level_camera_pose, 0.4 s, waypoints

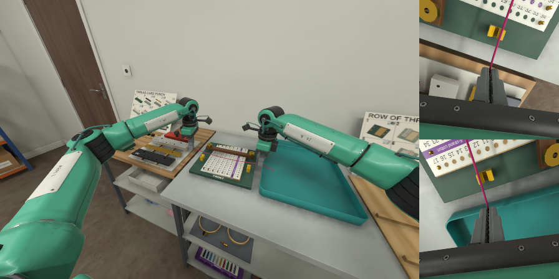R 222 382 481, 0 100 -1, 50 1 87, 3. L -92 379 607, 1 100 -1, -23 -1 -97, 3. Base. Head 21 29. Camera 1268, 0 49 87, 100 0 0
R556596370500600499550501587003 L477595402501600499477499403003 B500500500 E500500

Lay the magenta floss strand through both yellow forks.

R556595369500600500550500587006 L477594401501600500477500403006 B513506503
